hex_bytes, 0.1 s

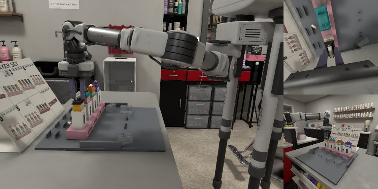R -226 215 757, 0 100 0, 100 0 -2, 22. Base. Camera 379, 1 26 96, 100 -2 0

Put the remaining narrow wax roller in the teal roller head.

80A7F479A7F97F47B9CD5800800800
